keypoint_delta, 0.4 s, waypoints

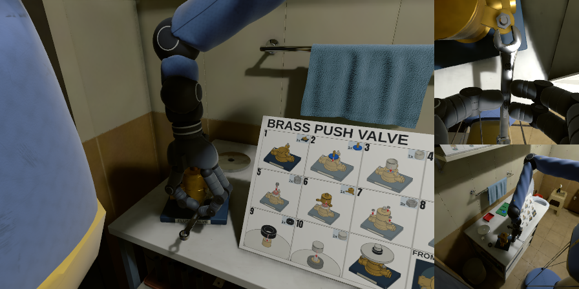R -54 396 515, 8 99 -7, 92 -10 -37, 6, tips 0 -16 158, 15 13 160, -15 13 161. Camera 1276, -2 42 91, 100 4 0

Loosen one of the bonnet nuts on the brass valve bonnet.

R500502502506499497495501502t500504498i500495498m500495497
